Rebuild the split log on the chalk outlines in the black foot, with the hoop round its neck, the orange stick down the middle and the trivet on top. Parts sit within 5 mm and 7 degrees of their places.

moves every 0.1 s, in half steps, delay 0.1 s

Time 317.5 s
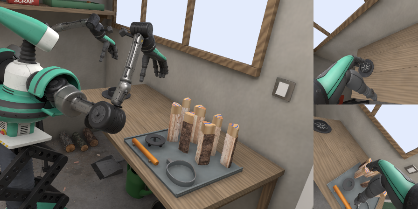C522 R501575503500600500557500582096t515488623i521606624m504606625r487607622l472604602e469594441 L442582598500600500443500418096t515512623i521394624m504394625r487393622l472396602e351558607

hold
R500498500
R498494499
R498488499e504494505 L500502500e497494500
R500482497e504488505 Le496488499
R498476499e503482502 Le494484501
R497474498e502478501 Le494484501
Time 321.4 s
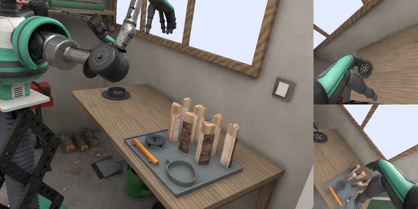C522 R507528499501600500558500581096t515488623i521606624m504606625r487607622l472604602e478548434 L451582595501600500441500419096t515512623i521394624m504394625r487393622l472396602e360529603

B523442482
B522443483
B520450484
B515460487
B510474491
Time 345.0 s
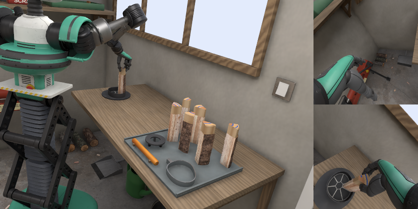C522 R457613660499600500571501571026t516525624i524566626m506567625r490543556l478542551e476522578 L314588660500600500488500401096t515512623i521394624m504394625r487393622l472396602e246548579

R500512500
R500498500
Rt500518495
hold
hold
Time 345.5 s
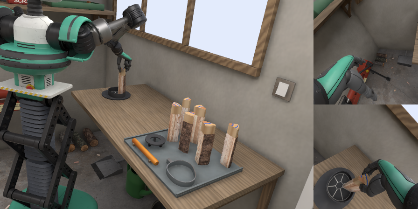C522 R457614660499600500571501571026t515525624i524565626m506567625r490543556l478542551e475522578 L314588660500600500488500401096t515512623i521394624m504394625r487393622l472396602e246548579

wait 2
Rm500491497
R498500499t501509499i499496499m500496499
Rt500499500i500501500m500500499
Rm500501500
Rt500499500i500502500m500502500
Rt500498500i500502500m500502500
Rt500497500i500503500m500503500
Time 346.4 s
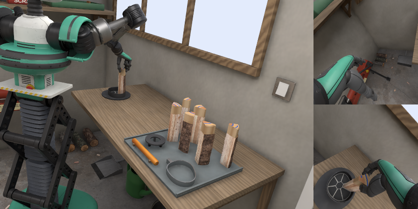C522 R456614660499600500571501571031t514523625i524568626m506569626r490543556l478542551e475522578 L314588660500600500488500401096t515512623i521394624m504394625r487393622l472396602e246548579

Rt500494500i500508500m500507500r500500503l500500502
Rt500497500i500506500m501505500r500498506l501498505
Rr500499504l501497504
Rr500498505l501498504
R501490498t501500500r500499504l500500503
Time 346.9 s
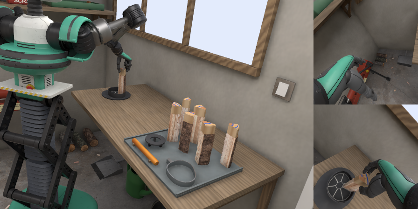C522 R456614660499600500571501571041t514519624i524575626m506575626r490541561l479539556e475522578 L314588660500600500488500401096t515512623i521394624m504394625r487393622l472396602e246548579

R501478498r500498503l500500503
R501458498r500500502
R500440500r500500502
R500436500l500500501
R500448500
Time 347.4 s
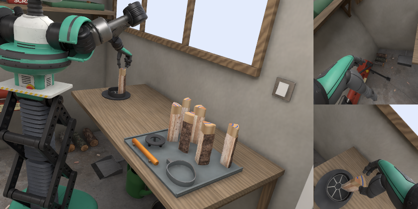C522 R456603660499600500571501571041t515519624i524575626m507575626r490540566l479539559e476518575 L314588660500600500488500401096t515512623i521394624m504394625r487393622l472396602e246548579

R501470498
hold
hold
hold
B499499500
B497497500
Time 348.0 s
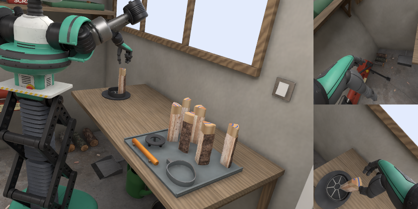C522 R456600660499600500571501571041t515519624i524575626m507575626r490540566l479539560e476516573 L314588660500600500488500401096t515512623i521394624m504394625r487393622l472396602e246548579

B494494500
B491490500
R502498497 B487487500
B484484500
B481481500
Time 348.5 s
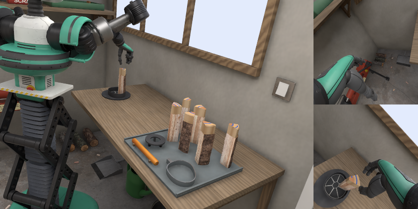C522 R460600655499600500571501571041t515519624i524575626m507575626r490540566l479539560e480516567 L317588655500600499488499401096t515512623i521394624m504394625r487393622l472396602e250548573

B479477500
B476475499
B474472499
B471470499
B469467500
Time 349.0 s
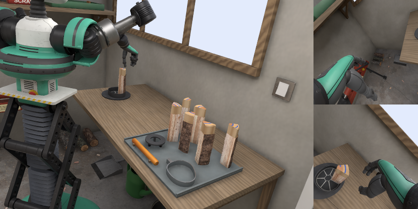C522 R469600641499600500571501571041t515519624i524575626m507575626r490540566l479539560e490516552 L327588641500600500488500401096t515512623i521394624m504394625r487393622l472396602e260548558

B466465500
B465463500
B463462500
B462460499
B460459499
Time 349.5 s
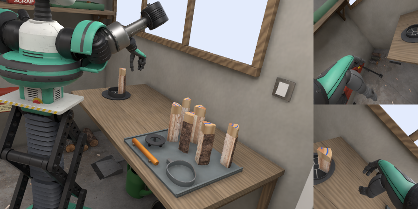C522 R483600619499600500571501571041t515519624i524575626m507575626r490540566l479539560e504516530 L341588620500600500488500401096t515512623i521394624m504394625r487393622l472396602e274548537

B460458499
B459457500
B458456500
B458456500
B458456499
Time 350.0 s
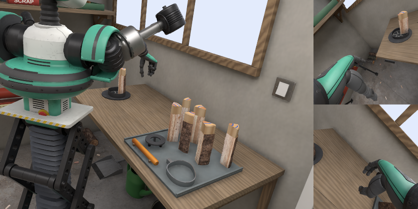C522 R500600594499600500571501570041t515519624i524575626m507575626r490540566l479539560e521516505 L357588595500600500487500401096t515512623i521394624m504394625r487393622l472396602e291548512

B458456499
B458457499
B460458500
B461459500
B462460500
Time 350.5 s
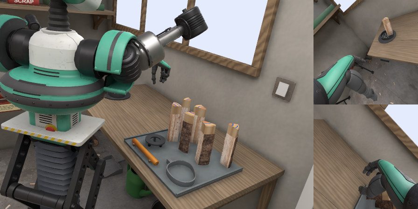C522 R516599568499600500571501570041t515519624i524575626m507575626r490540566l479539560e537516479 L374587569500600500487500401096t515512623i521394624m504394625r487393622l472396602e307548487

B463462499
B465463499
B467465500
B469467500
B471470500
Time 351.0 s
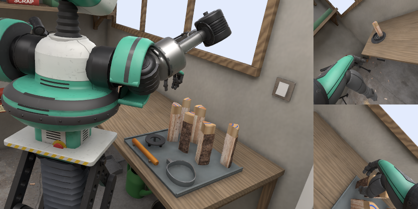C522 R531599546499600500571501570041t515519624i524575626m507575626r490540566l479539560e551516458 L388587547500600500487500401096t515512623i521394624m504394625r487393622l472396602e321548466

B473472499
B476475500
B479478500
B481481500
B484484500
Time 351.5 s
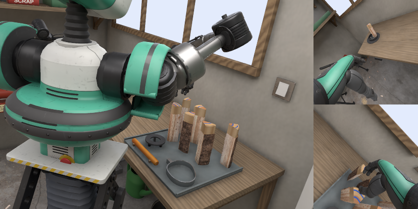C522 R541599531499600500571501570041t515519624i524575626m507575626r490540566l479539560e560516443 L398587532500600500487500401096t515512623i521394624m504394625r487393622l472396602e330548451

B487487500
B491490500
B494493499
hold
hold
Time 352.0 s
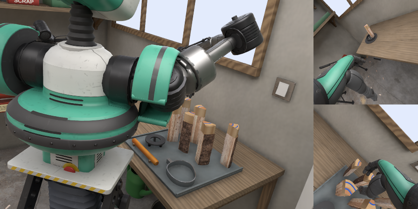C522 R545599525499600500571501570041t515519624i524575626m507575626r490540566l479539560e564516438 L403587526500600500487500401096t515512623i521394624m504394625r487393622l472396602e334548446

hold
hold
hold
hold
hold
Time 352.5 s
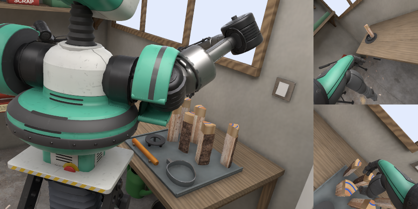C522 R545599525499600500571501570041t515519624i524575626m507575626r490540566l479539560e564516438 L402588526500600500487500401096t515512623i521394624m504394625r487393622l472396602e334548446

hold
hold
R502494494500488500500
R505486486500472500500i500501500m500501500
R512474477500450500500
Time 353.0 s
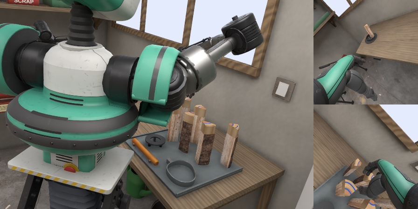C522 R545599524499600500568501574041t515519624i524575626m507575626r490540566l479539560e566516435 L402588527500600500487500401096t515512623i521394624m504394625r487393622l472396602e334548446

R518468466498432499500t500499500
R520472460498418499500
R519482457498410499500i500501500
R518494459498410499500t500499500
R517502460498414499500m500501500e536560442
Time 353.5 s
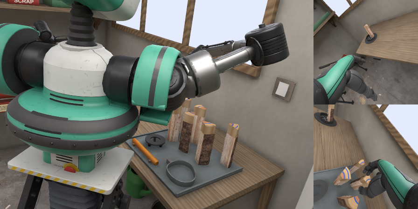C522 R549593516499600500509501600043t515518624i524576626m507576626r490540566l479539560e578523414 L402588526500600500487500401096t515512623i521394624m504394625r487393622l472396602e334548446

R517508463497416500500t500499500
R517508463497414500500t500500499m500500499
R516508462499412502500t500499500i500501500m500501500
R517508460500408500500i500500499m499500500
R518510459498406499500i500501499m500501500e499508519
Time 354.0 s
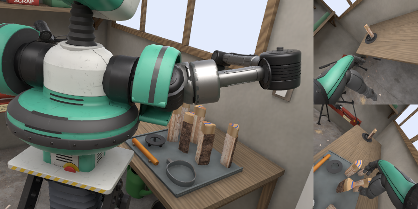C522 R553594506500600499440500580045t515517624i524577626m507577625r490540566l479539560e583534408 L402588526500600500487500401096t515512623i521394624m504394625r487393622l472396602e334548446

R518510459498406499500e492488531
R516510457497406500500t500499500i500502500m500501500e489484539
R516506457497406500500i500501501
R518508456496404499500m500501500
R519510457497404498500e482488551
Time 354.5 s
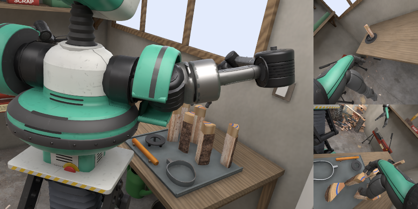C522 R557596495500600501401500512047t515516624i524578625m506578625r490540566l479539560e580533417 L402588526500600500487500401096t515512623i521394624m504394625r487393622l472396602e334548446

R518510459497406498500t500499500i500501500m500501500e479480549
R518508459497406498500i499500500e479480542
R518506459497408498500t500499500i500501500m500501500e479476535
R518508459497412498500t500499500m500501500e480474530
R515504466497428498500e485478521
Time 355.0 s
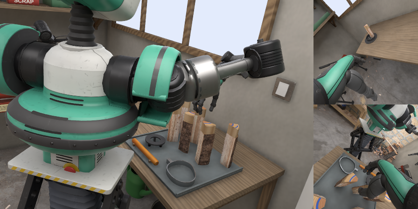C522 R561599485499600501422500437049t515515624i524579626m506579625r490540566l479539560e576528425 L402588526500600500487500401096t515512623i521394624m504394625r487393622l472396602e334548446

R512504477497448498500e491488513
R508502486497470498500
hold
R501500498
hold
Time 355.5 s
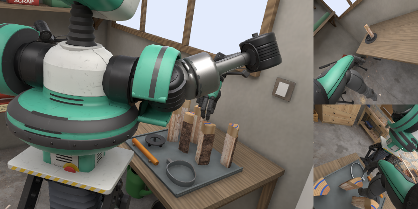C522 R563600481499600500447500416050t515514624i524579626m506579625r490540566l479539560e575526427 L402588526500600500487500401096t515512623i521394624m504394625r487393622l472396602e334548446

hold
R501508498
R503518500
R504532501501502498500
R504542501
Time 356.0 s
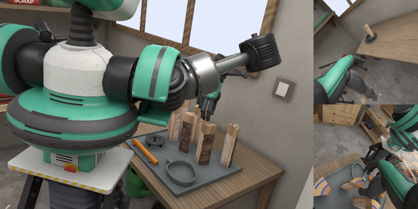C522 R564602481500600500446500416050t515514624i524579626m506579625r490540566l479539560e575527428 L402588526500600500487500401096t515512623i521394624m504394625r487393622l472396602e334548446

R503546500
R500542500
R499532502
R500522500
R500510500
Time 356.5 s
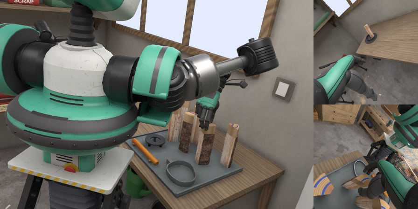C522 R564612481501600500446500416050t515514624i524579626m506579625r490540566l479539560e575531430 L402588526500600500487500401096t515512623i521394624m504394625r487393622l472396602e334548446

hold
R500500500
Rt500506500i500494500m500495500
Rt500512500i500488500m500489500
Rt500512500i500487500m500488500
Rt500511500i500487500m500488500
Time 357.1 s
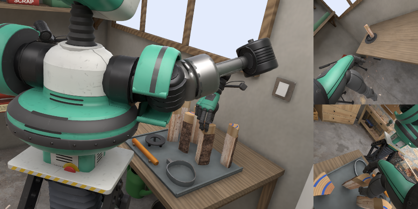C522 R564613481501600500446501416031t515524624i524569626m506570625r490540566l479539560e575531430 L402588526500600500487500401096t515512623i521394624m504394625r487393622l472396602e334548446

Rt500509500i500493500m500495500
Rt501503499i499496499m500500499
Rt502510497i498494498m500498498r500500498l500500498
Rt502517494i498490496m500493497r500500497
Rt502519494i498489496l501500497
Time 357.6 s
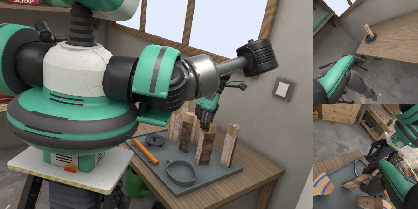C522 R564613481501600500445501416026t515526624i524567626m506567625r490540565l478540559e575531430 L402588526500600500487500401096t515512623i521394624m504394625r487393622l472396602e334548446

Rt502519494i498487496m500491497r500500497
Rt502519495r500500497l501501498
Rr500500497l500500498
Rr500500497l500500498
Rt502516496i498489497m500493498r500500497l500500498
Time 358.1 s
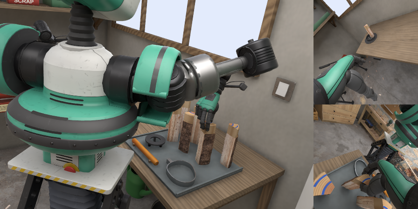C522 R564613481501600500445501416025t515526624i525566626m506566625r490540561l479540555e575531430 L402588526500600500487500401096t515512623i521394624m504394625r487393622l472396602e334548446

Rt502514497i498491498m500495499l500501498
Rr500501497l500501498
R500498500l500501498
hold
R500498500r499501499l500501499
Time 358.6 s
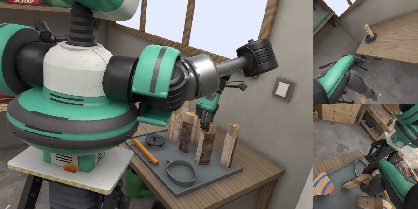C522 R564613481500600500446501416025t515526624i524566626m506566625r490541556l478542551e575531430 L402588526500600500487500401096t515512623i521394624m504394625r487393622l472396602e334548446

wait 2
R498490499r500502499
R498480499
R500462500
R498452499498502499500
R487448498498508499500i498490497m500494498
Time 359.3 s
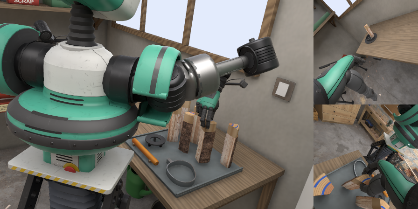C522 R564608481501600501445501416025t515526624i524566626m506566625r490543556l478542551e575529428 L402588526500600500487500401096t515512623i521394624m504394625r487393622l472396602e334548446

R472452494500514500500t502517496i498489497m500493498
R448466489500526500500t502518494i498488496m500492497
R428480487499538502500t502520494
R414490491499546502500
R409494502502550501500
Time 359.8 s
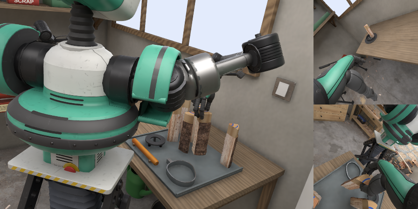C522 R553600479501600499429500429025t515526624i525566626m506566625r490543556l478542551e577526423 L402588526500600500487500401096t515512623i521394624m504394625r487393622l472396602e334548446

R409498520502552501500
R413500538502552501500
R422500555502552501500
R433500567502552501500
R449498576502550501500e476486539
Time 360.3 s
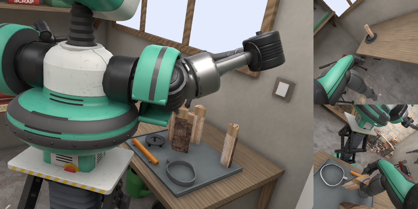C522 R532599487501600499406500467025t515526624i525566626m506566625r490543556l478542551e574524426 L402588526500600500487500401096t515512623i521394624m504394625r487393622l472396602e334548446

R461500576502544501500e476490539
R475500561503534502500e480492530
R484500543503524502500e489498519
R493498522503512500500
hold
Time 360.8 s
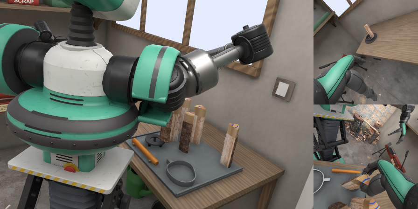C522 R524599502500600499400500497025t515526624i525566626m506566625r490543556l478542551e570522433 L402588526500600500487500401096t515512623i521394624m504394625r487393622l472396602e334548446

hold
hold
B501501500
B503503500
B506507500
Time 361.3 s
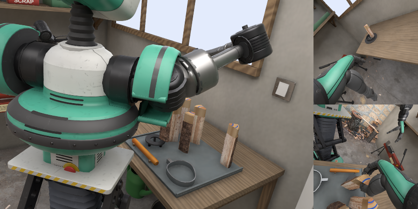C522 R524599503500600500400500497025t515526624i525566626m506566625r490543556l478542551e570522434 L402587527500600500487500401096t515512623i521394624m504394625r487393622l472396602e334548447

B510511500
B514515500
B518519501
B522522501
B525526501
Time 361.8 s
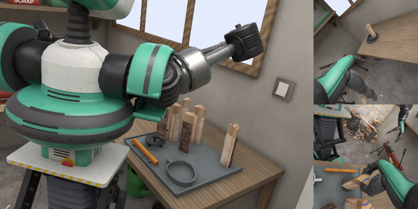C522 R519599511500600500400500497025t515526624i525566626m506566625r490543556l478542551e564522443 L397587534500600500487500401096t515512623i521394624m504394625r487393622l472396602e328548456

B528529500
B530532501
B533535501
B535538501
B538540501
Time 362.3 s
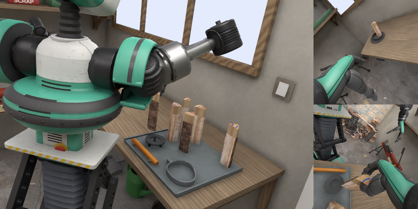C522 R507599529500600500400500497025t515526624i525566626m506566625r490543556l478542551e551522463 L385587552500600500487500401096t515512623i521394624m504394625r487393622l472396602e315548475

B541542501
B543544501
B544547501
B545548501
B547549501
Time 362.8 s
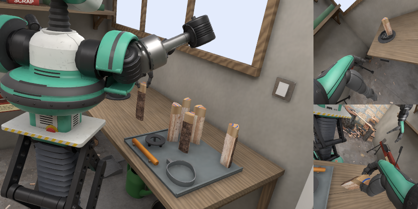C522 R490599555500600500400500496025t515526624i525566626m506566625r490543556l478542551e534522489 L368588578500600500488500401096t515512623i521394624m504394625r487393622l472396602e298548500

B548550501
B548551501
B548551501
B548550501
B548550502
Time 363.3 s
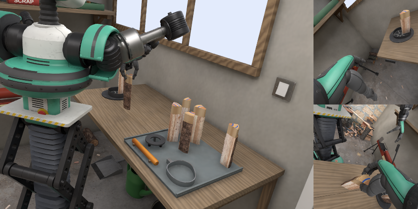C522 R470599585500600500400500496025t515526624i525566626m506566625r490543556l478542551e514522519 L348588607500600500488500401096t515512623i521394624m504394625r487393622l472396602e278548529

B547550502
B546549501
B545548501
B544546501
B542545501
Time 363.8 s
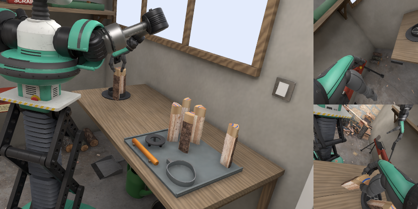C522 R450599614500600500400500495025t515526624i525566626m506566625r490543556l478542551e496522548 L328588635500600500488500401096t515512623i521394624m504394625r487393622l472396602e259548557

B540542501
B538540501
B536537501
B533535501
B530532501
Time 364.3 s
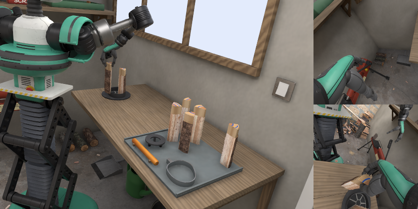C522 R434599638500600500400500495025t515526624i525566626m506566625r490543556l478542551e480522571 L312588659500600500489500401096t515512623i521394624m504394625r487393622l472396602e244548579

B527529501
B524525500
B521521500
B518518500
B514514501
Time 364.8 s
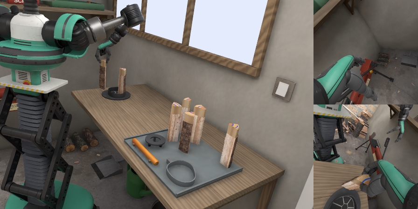C522 R424599653500600500400500495025t515526624i525566626m506566625r490543556l478542551e471522585 L302588674500600499489500401096t515512623i521394624m504394625r487393622l472396602e234548593

B510511500
B506507500
hold
hold
R502498497
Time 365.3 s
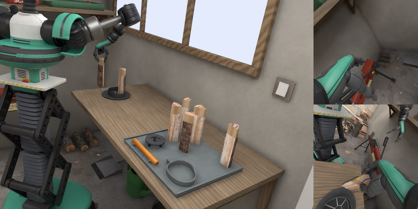C522 R420599658500600499400500495025t515526624i525566626m506566625r490543556l478542551e468522589 L298588678500600499489499401096t515512623i521394624m504394625r487393622l472396602e232548597

hold
hold
hold
hold
hold
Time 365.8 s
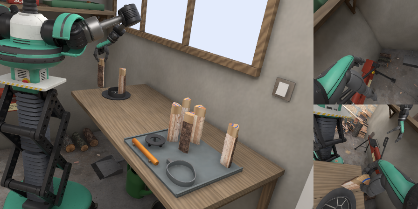C522 R421599657500600500400500495025t515526624i525566626m506566625r490543556l478542551e468522589 L299588678500600500489500401096t515512623i521394624m504394625r487393622l472396602e232548597

hold
R512500497
R525502493500502500500
R544506490503504500500
R557508490
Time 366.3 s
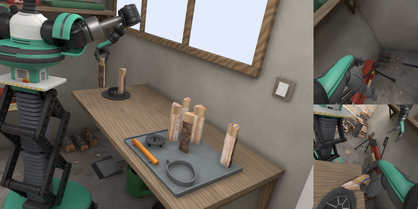C522 R424600656500600500400500496025t515526624i525566626m506566625r490543556l478542551e470523586 L299588678500600500489500401096t515512623i521394624m504394625r487393622l472396602e232548597

R562508491
R556506494500502500500
R548504498
R540502502
R530500503t503519495
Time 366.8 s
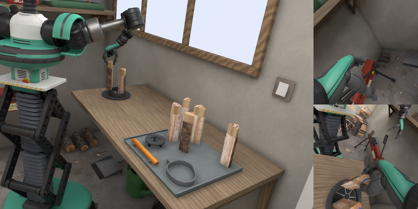C522 R438602655500600501400500497025t515526624i525566626m506566625r490543556l478542551e474526582 L299588678500600500489500401096t515512623i521394624m504394625r487393622l472396602e232548597

R522498501
hold
R503498500
hold
hold
